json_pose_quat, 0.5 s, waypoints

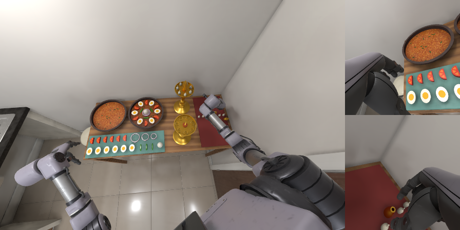R 384 -557 950, 0 -2 -100, -11 -99 2, 23, tips 14 19 125, 23 72 128, 5 43 72, -11 40 64, -27 38 58. L 583 361 1063, -7 -3 -100, -99 11 6, 96, tips 15 12 123, 26 -105 124, 5 -106 125, -16 -106 122, -40 -102 103. Base. Camera 210 -35 1744, 35 -24 -90, -57 -82 0
{"right": {"position": [0.384, -0.557, 0.950], "rotation": [0.009, 0.999, -0.053, 0.001], "gripper": 0.023, "thumb": [0.014, 0.019, 0.125], "index": [0.023, 0.072, 0.128], "middle": [0.005, 0.043, 0.072], "ring": [-0.011, 0.040, 0.064], "little": [-0.027, 0.038, 0.058]}, "left": {"position": [0.583, 0.361, 1.063], "rotation": [0.036, 0.665, -0.745, -0.012], "gripper": 0.096, "thumb": [0.015, 0.012, 0.123], "index": [0.026, -0.105, 0.124], "middle": [0.005, -0.106, 0.125], "ring": [-0.016, -0.106, 0.122], "little": [-0.040, -0.102, 0.103]}, "base": [0.000, 0.000, 0.000]}

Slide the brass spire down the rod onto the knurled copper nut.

{"right": {"position": [0.361, -0.589, 0.889], "rotation": [0.013, 0.943, -0.334, -0.003], "gripper": 0.035, "thumb": [0.015, 0.012, 0.124], "index": [0.023, 0.080, 0.126], "middle": [0.005, 0.043, 0.074], "ring": [-0.011, 0.040, 0.065], "little": [-0.027, 0.038, 0.059]}, "left": {"rotation": [0.036, 0.665, -0.746, -0.011]}}
